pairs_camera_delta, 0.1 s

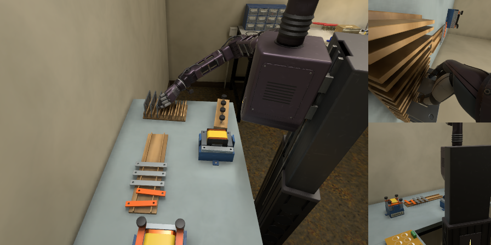R -116 -94 1031, -82 37 44, -10 66 -75, 31, tips 12 9 105, 12 69 105, 5 36 62, -8 34 56, -18 33 50. Base. Camera 662, 1 -75 -66

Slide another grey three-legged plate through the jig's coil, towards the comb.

position x=+0 y=+0 z=+0 rotation rx=+0.0 ry=+0.0 rz=+0.1 grip=-2 thumb thumb_x=+0 thumb_y=+3 thumb_z=+0 index index_x=+0 index_y=-2 index_z=+0 middle middle_x=-1 middle_y=+0 middle_z=+0 ring ring_x=+0 ring_y=+0 ring_z=+0 little little_x=+0 little_y=+0 little_z=+0 | base forward=+0 left=+0 turn_left=+0.0
